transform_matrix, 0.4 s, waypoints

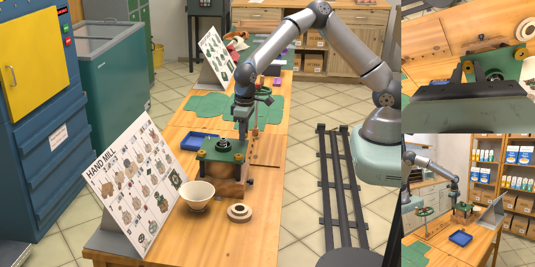R 533 176 172, 0 0 -100, 14 99 0, 27. Base. Camera 382 1473 851, 20 -87 -46, -98 -22 -2
matrix: -0.991 0.137 0.003 0.533 0.137 0.991 0.000 0.176 -0.003 0.000 -1.000 0.172; gripper: 0.027
base: 0.000 0.000 0.000

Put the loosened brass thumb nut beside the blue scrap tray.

matrix: -0.990 0.140 0.002 0.533 0.140 0.990 -0.001 0.176 -0.002 -0.001 -1.000 0.177; gripper: 0.000
